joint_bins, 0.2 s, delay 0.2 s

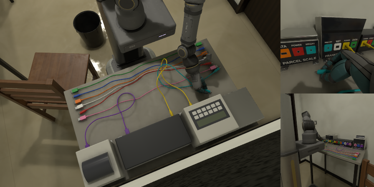R joints -64 54 -31 122 24 -33 80, 490 204 21, 41 53 -74, 79 -62 0, 3, tips 8 28 104, 16 50 106, 6 38 53. Torso joints 575. Base. Camera 732 -175 974, -34 9 -94, 37 93 -5

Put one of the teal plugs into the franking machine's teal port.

129 118 127 142 122 122 128 29 131 129 128 127 127 128 128 128 132 128 128 128 128
